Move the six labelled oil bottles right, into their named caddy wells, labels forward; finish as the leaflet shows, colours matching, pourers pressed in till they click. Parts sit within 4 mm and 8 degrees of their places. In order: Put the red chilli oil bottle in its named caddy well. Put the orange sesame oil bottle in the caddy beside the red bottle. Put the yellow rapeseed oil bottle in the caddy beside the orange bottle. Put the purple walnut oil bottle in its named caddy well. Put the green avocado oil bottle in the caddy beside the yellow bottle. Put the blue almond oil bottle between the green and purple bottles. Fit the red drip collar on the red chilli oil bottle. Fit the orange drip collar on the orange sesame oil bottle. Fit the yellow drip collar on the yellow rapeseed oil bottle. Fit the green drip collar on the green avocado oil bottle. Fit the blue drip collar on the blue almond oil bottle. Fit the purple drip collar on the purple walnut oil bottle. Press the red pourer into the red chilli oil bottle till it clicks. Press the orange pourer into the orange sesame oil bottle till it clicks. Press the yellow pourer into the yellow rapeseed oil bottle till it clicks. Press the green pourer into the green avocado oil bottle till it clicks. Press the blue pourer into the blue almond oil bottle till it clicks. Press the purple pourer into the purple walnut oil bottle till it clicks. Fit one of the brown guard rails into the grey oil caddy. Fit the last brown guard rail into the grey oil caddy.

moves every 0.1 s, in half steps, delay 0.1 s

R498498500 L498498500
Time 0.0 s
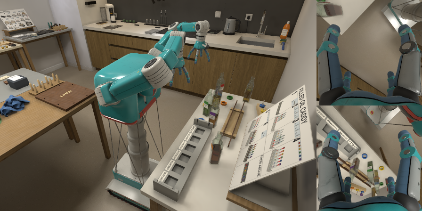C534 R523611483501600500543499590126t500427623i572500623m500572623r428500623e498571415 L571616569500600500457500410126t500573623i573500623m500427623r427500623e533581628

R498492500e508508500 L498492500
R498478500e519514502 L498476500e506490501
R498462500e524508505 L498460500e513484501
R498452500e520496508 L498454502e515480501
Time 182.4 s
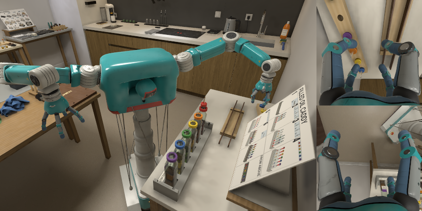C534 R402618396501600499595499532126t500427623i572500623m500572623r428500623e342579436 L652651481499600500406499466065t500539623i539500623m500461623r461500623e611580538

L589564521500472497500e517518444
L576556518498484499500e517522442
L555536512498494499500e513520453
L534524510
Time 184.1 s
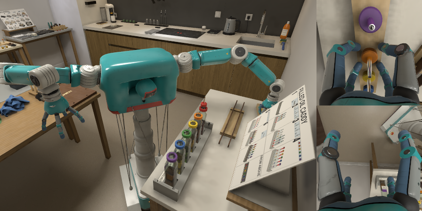C534 R402618396501600500595499532126t500427623i572500623m500572623r428500623e342579436 L670681486500600500412500452046t500530623i529500623m500470623r471500623e616592520

Lt500496500i495500500m500505500r505500500
Lt500496500i495500500m500505500r505500500
Lt500496500i495500500m500505500r505500500
Lt500496500i495500500m500505500r505500500
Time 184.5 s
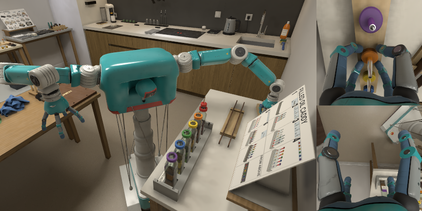C534 R402618396501600500595499532126t500427623i572500623m500572623r428500623e342579436 L670681486500600500412500452036t500525623i524500623m500476623r476500623e616592520

Lt500496500i495500500m500505500r505500500
Lt500496500i499500500m500505500r501500500
Lt500497499i493500498m500506498r506500498
L499496502t500487494i480500490m500519490r520500490
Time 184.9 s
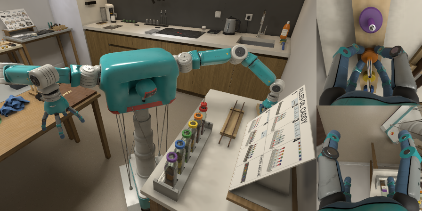C534 R402618396501600500595499532126t500427623i572500623m500572623r428500623e342579436 L670681486500600500412500452030t500522623i522500624m500479624r478500624e616592520

L499486502t500479488i469500480m500530480r531500480
L499468502t500477486i466500477m500533478r534500477
L496440499500502500500i467500478m500531479r533500478
L491416495500504500500r532500479
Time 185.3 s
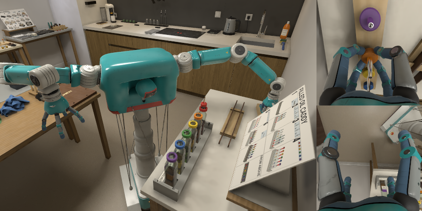C534 R402618396501600500595499532126t500427623i572500623m500572623r428500623e342579436 L669675486500600500412500453026t500521622i520500623m500481622r480500622e616589523

L469402485500510500500
L442400473500516500500
L423408465500528500500
L414422460500538500500
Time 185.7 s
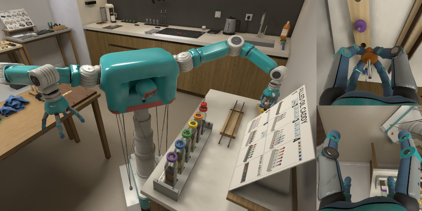C534 R402618396501600500595499532126t500427623i572500623m500572623r428500623e342579435 L658654480500600500407500464026t500520622i520500623m500481622r480500622e612581533

L411434458500546500500
L409442456502550501500
L408450455502552501500
L406456454499554502500
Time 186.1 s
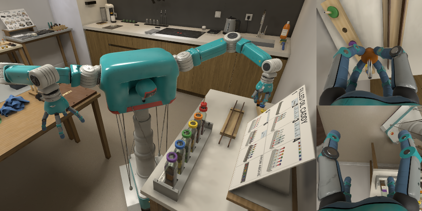C534 R402618396501600500595499532126t500427623i572500623m500572623r428500623e342579435 L639642471501600500400501500026t500520622i520500623m500481622r480500622e611578537

L404460452499554502500
L404464452502554501500
L403468451502554501500
L401472450499554502500e502484457
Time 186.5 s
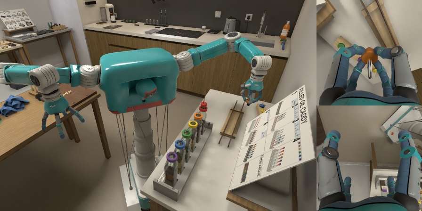C534 R402618396501600500595499532126t500427623i572500623m500572623r428500623e342579436 L618634460501600500408500540026t500520622i520500623m500481622r480500622e612577532

L401474450499552502500
L399474450500554500500
L399478450502554501500
L400478451500554500500
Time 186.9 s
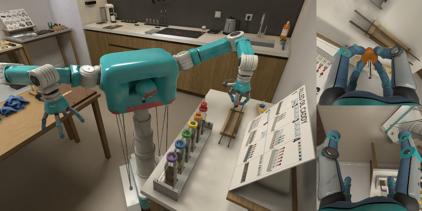C534 R402618396501600499595499532126t500427623i572500623m500572623r428500623e342579435 L596630448500600500431500573026t500520622i520500623m500481622r480500622e611573519

L398478455500552500500
L394482462499548502500
L386488471499542502500e480480424
L382494483500536500500e474476424
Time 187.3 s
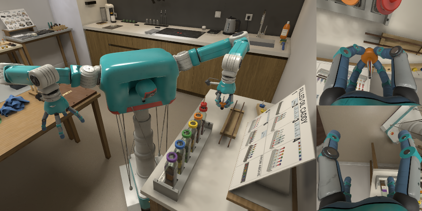C534 R402618396501600499595499532126t500427623i572500623m500572623r428500623e342579435 L573626440500600500462500592026t500520622i520500623m500481622r480500622e608569503

L389502497500524500500e472480433
L407508506502514501500
L434508511
L461504509499502502500
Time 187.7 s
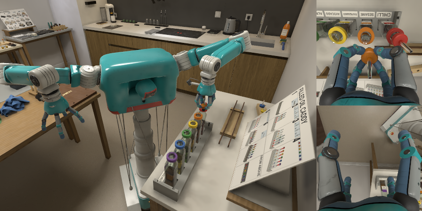C534 R402618396501600500595499532126t500427623i572500623m500572623r428500623e342579435 L552628440501600501474499597026t500520622i520500623m500481622r480500622e603566491

L482502506
hold
hold
hold
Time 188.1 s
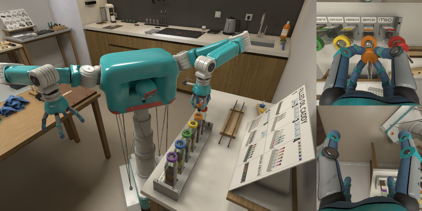C534 R402618396501600500595499532126t500427623i572500623m500572623r428500623e342579435 L550628440500600500475500597026t500520622i520500623m500481622r480500622e603566490

hold
L500498500
L498500499
L500502497
L500504497
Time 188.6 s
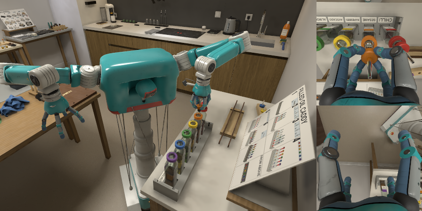C534 R402618396501600500595499532126t500427623i572500623m500572623r428500623e342579435 L550629440500600500474500597026t500520622i520500623m500481622r480500622e603566489

L500506500
L499508502
L499516502
L499522502
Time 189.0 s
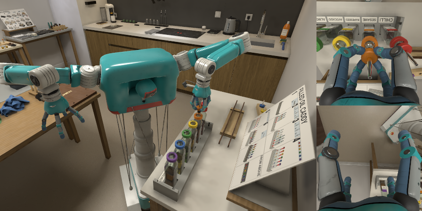C534 R402618396501600500595499532126t500427623i572500623m500572623r428500623e342579435 L550632440500600500474500597026t500520622i520500623m500481622r480500622e603567488

L499524502
L500524503
L499518502
L499512502
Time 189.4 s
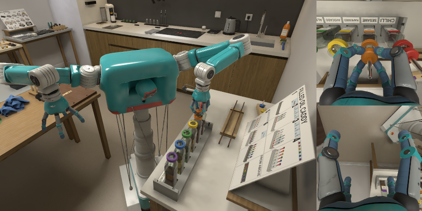C534 R402618396501600499595499532126t500427623i572500623m500572623r428500623e342579435 L550636440500600500475500597026t500520622i520500622m500481622r480500622e603569487

L502512501
hold
L502504501
L500496503
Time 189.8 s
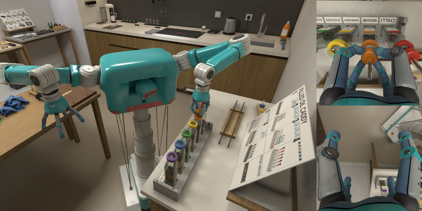C534 R402618396501600499595499532126t500427623i572500623m500572623r428500623e342579435 L550637440500600500475500597026t500520622i520500622m500481622r480500622e603569487

L500490503
L500484503e496488505
L499484502
hold
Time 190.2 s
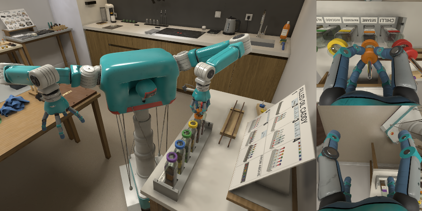C534 R402618396501600500595499532126t500427623i572500623m500572623r428500623e342579435 L550635440500600500474500597026t500520622i520500622m500481622r480500622e603568488

hold
hold
Lt500479488i469500479m499529481r531500480
L500500503t500490495i484500492m500515493r516500492
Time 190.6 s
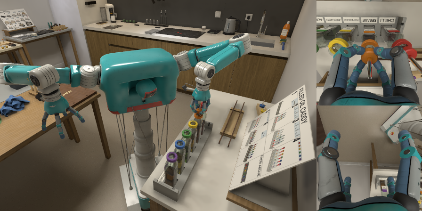C534 R402618396501600500595499532126t500427623i572500623m500572623r428500623e342579435 L550635440500600500474500597026t500520622i520500622m500481622r480500622e603568488

L500506503t500501500i500500501m500500501r500500501
L499502502t500502500i501500500m500499500r499500500
L499494502t500502500i502500500m500498500r498500500
L499492502t500503500i503500499m500497499r497500499
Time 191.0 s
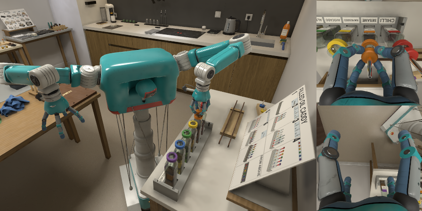C534 R402618396501600500595499532126t500427623i572500623m500572623r428500623e342579435 L550636440500600500475500597032t500523622i522500623m500479623r477500623e603568488

L499488502t500509500i511500499m500489499r490500499
L499480502t500516501i517500500m500483500r481500500
L502470501t500512501r484500500
L502444501t500508501r491500501
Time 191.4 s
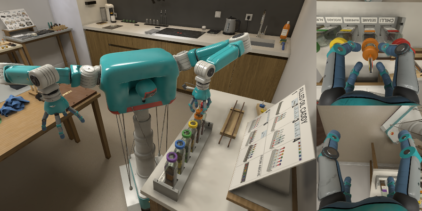C534 R402618396501600500595499532126t500427623i572500623m500572623r428500623e342579435 L550632440500600500474500597058t500537623i535500623m500465623r463500623e603567489

L500420503r497500500
L511408506500498500500t500501500
L527410514500496500500e499472538
L557424526500490500500e512484561
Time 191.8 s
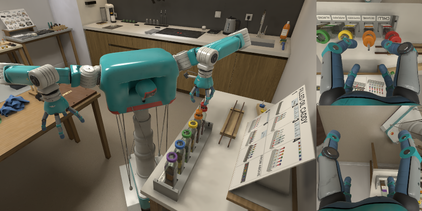C534 R402618396501600500595499532126t500427623i572500623m500572623r428500623e342579435 L553614441500600500473500596064t500539623i539500623m500461623r461500623e602561495

L582442536500482500500e522502577
L601468544500474500500e527520587
L607492546501466498500e526528588
L605514545501458498500
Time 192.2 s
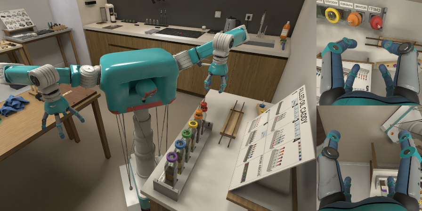C534 R402618396501600500595499532126t500427623i572500623m500572623r428500623e342579435 L573606450500600500456500590064t500539623i539500623m500461623r460500623e608564513

L602528543500454500500
L596540540500452500500
L593548541501452498500
L591552541501452498500
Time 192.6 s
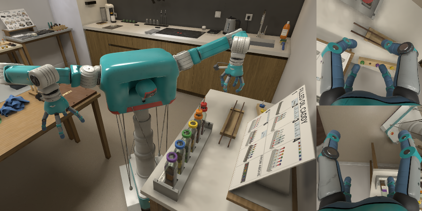C534 R402618396501600500595499532126t500427623i572500623m500572623r428500623e342579435 L595615459500600500427500568064t500539623i539500623m500461623r460500623e610572529

L588552538498452499500
L588554538498450499500
L588556538500450500500
L588556538500452500500
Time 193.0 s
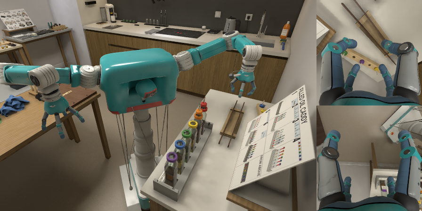C534 R402618396501600500595499532126t500427623i572500623m500572623r428500623e342579435 L615628467500600500407500537064t500539623i539500623m500461623r460500623e609577540

L589554540500452500500
L589552542500450500500
L589550542498452499500
L590550545500452497500
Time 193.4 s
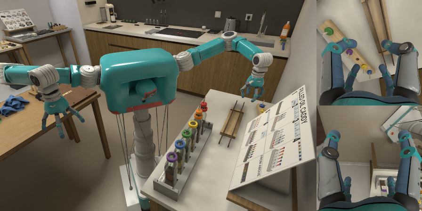C534 R402618396501600500595499532126t500427623i572500623m500572623r428500623e342579435 L634640476499600500400499501064t500539623i539500623m500461623r460500623e608579544

L588550547501452498500
L587552548500454500500
L587554551500458500500
L591556557500464500500
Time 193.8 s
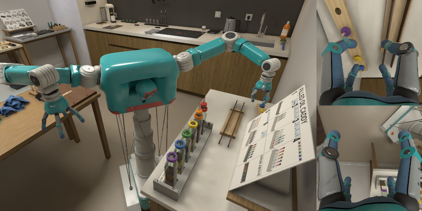C534 R402618396501600499595499532126t500427623i572500623m500572623r428500623e342579436 L654651487499600500406499467064t500539623i539500623m500461623r460500623e610580542

L591556557498472499500
L579550552500482497500
L564542545501490498500e517516454
L546530532500494500500e512512460
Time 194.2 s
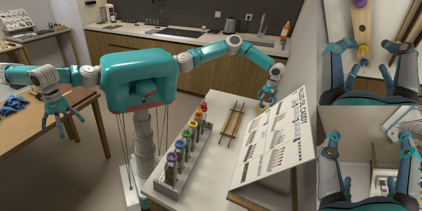C534 R402618396501600499595499532126t500427623i572500623m500572623r428500623e342579436 L671663499499600500412500453064t500539623i539500623m500461623r460500623e613583533

L529516519
L511508512
hold
L500496500
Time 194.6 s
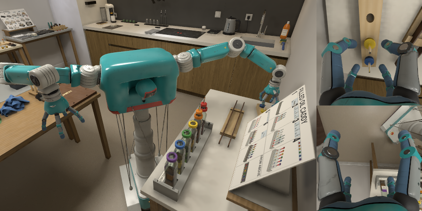C534 R402618396501600500595499532126t500427623i572500623m500572623r428500623e342579436 L675666501500600500412500452064t500539623i539500623m500461623r460500623e614585530

hold
L500498500
L499502502t500496500i496500500m500504500r504500500
L497514503t500495500i495500500r505500500
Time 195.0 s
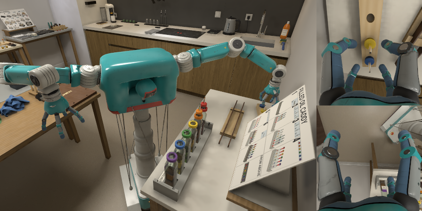C534 R402618396501600500595499532126t500427623i572500623m500572623r428500623e342579436 L675666501500600500412500452063t500538623i539500623m500462623r461500623e614585530

L496528505t500495500m500505500
L499550504t500495500i495500500m500504500r505500500
L500564503t500495500i495500500m500504500r505500500
L499558502t500495500i495500500m500504500r505500500
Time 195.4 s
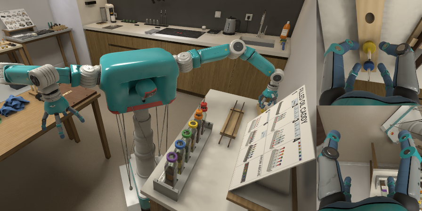C534 R402618396501600499595499532126t500427623i572500623m500572623r428500623e342579436 L674676502500600500412500452052t500532623i533500623m500467623r467500623e615589527

L499540502t500495500i495500500m500504500r505500500
L499518502t500495500i495500500m500504500r505500500
Lt500495500i495500500m500504500r505500500
Lt500495500i496500500m500504500r505500500
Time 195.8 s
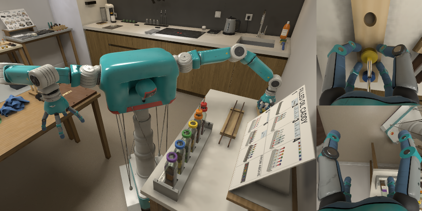C534 R402618396501600499595499532126t500427623i572500623m500572623r428500623e342579436 L674681502500600500412500452042t500526623i528500623m500471623r472500623e616592525

L500500500t500495500i495500500m500504500r505500500
Lt500495500i495500500m500504500r505500500
Lt500495500m500504500r505500500
Lt500495500i495500500m500504500r505500500
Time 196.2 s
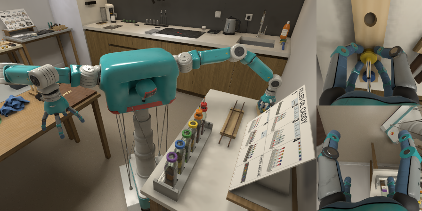C534 R402618396501600500595499532126t500427623i572500623m500572623r428500623e342579436 L674681502500600500412500452032t500521624i523500623m500475623r477500623e616592525

Lt500500499i495500500m500504500r505500500
Lt500501499i499500500m500499500r505500500
Lt500490495i488500494m500512495r512500494
L500498503t500480490i475500486m500524487r524500486
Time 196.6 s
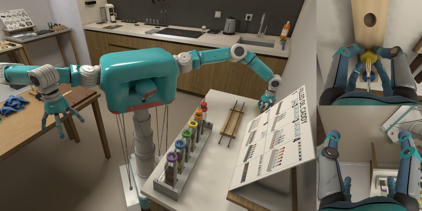C534 R402618396501600500595499532126t500427623i572500623m500572623r428500623e342579436 L674681502500600500412500452030t500520623i522500623m500476623r479500623e616592525

L502488501t500474485i466500477m500533479r533500477
L502470501t500476486r532500479
L497440500i468500478
L491416495500502500500r530500480
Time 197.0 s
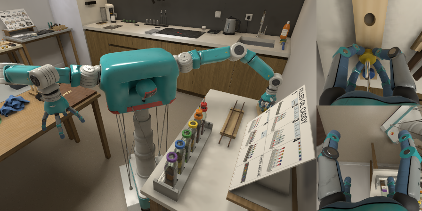C534 R402618396501600500595499532126t500427623i572500623m500572623r428500623e342579436 L674675501500600500412500452027t500517622i521500622m500477622r481500622e615588527

L473402483500506500500
L451398468500512500500
L433406453500520500500
L421420445500528500500
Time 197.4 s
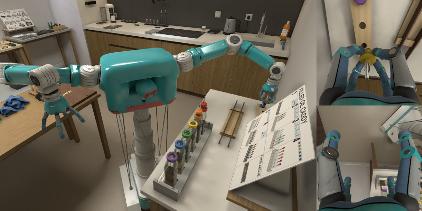C534 R402618396501600500595499532126t500427623i572500623m500572623r428500623e342579435 L665655495500600500408500460026t500517622i520500622m500477622r481500622e611581539

L413436439500536500500
L412446438500540500500
L412452438500542500500
L410458436502546501500
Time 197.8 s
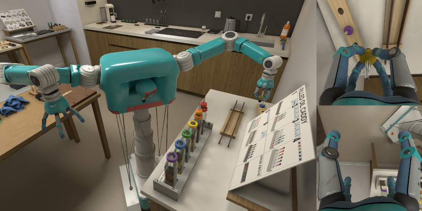C534 R402618396501600500595499532126t500427623i572500623m500572623r428500623e342579435 L646643481501600500401501488026t500517622i520500622m500477622r481500622e609579543

L410464436500546503500i468499479r529499481
L410466434499546502500
L408468432500546500500i467499478m501532480r529499481
L408470432500546500500i467499478m501532480r529499481
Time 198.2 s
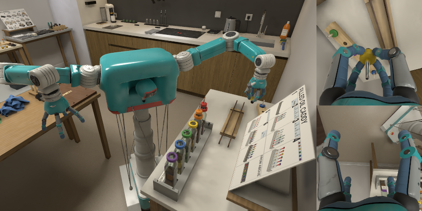C534 R402618396501600499595499532126t500427623i572500623m500572623r428500623e342579436 L626636466501600500403501523026t500517622i520500622m500477622r481500622e610578537

L407474434500548503500i468499478m501532480r529499481e507484444
L408476435500546503500i468499478m501532480r529499481e504478436
L410476434500546500500i468499478m501532480r529499481
L407480434500546500500i468498478m501532480r529498481
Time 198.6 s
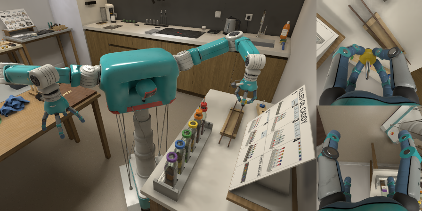C534 R402618396501600499595499532126t500427623i572500623m500572623r428500623e342579436 L606631452500600500417500555026t500517622i520500622m500477622r481500622e611574524

L407480434500546500500i468498478m501532480r529498481
L407480434500546500500i468498478m501532480r529498481
L406480435499546502500i468498478m501532480r529498481e481480412
L404482437499546502500i468498478m501532480r529498481e474478412
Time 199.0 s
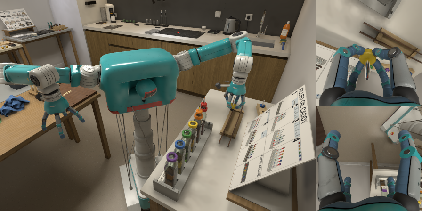C534 R402618396501600499595499532126t500427623i572500623m500572623r428500623e342579436 L586627437500600500441500581026t500517622i520500622m500477622r481500622e609569505

L399484440500542500500i468498478m501532480r529498481e467478411
L394488446500538500500i468498479m501532480r529498482
L385494457500532500500i468498478m501532480r529498481
L382502470499524502500i468498478m501532480r529498481
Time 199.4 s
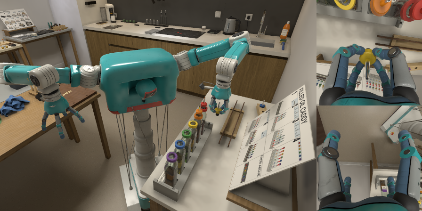C534 R402618396501600499595499532126t500427623i572500623m500572623r428500623e342579436 L562625425501600501466500594026t500517622i520500622m500477622r481500622e601566486

L392510486499516502500i468498478m501532480r529498481e457490436
L411514502500510500500i468498478m501532480r529498481e461490453
L437512508i468498479m501532480r529497482e474494468
L462508508i468497479m501532480r529497482
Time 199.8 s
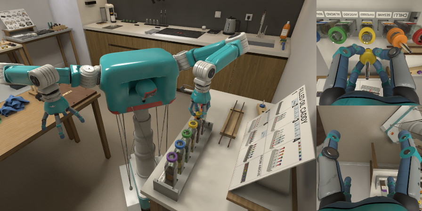C534 R402618396501600500595499532126t500427623i572500623m500572623r428500623e342579435 L543628423501600501474500597026t500517622i520500622m500477622r481500622e593564474

L483504504499500502500i468497479m501532480r529497482
Lt500477485i468497478m501532480r529497482
Li468497478m502532480r529497482
Li468497478m502532480r529497482
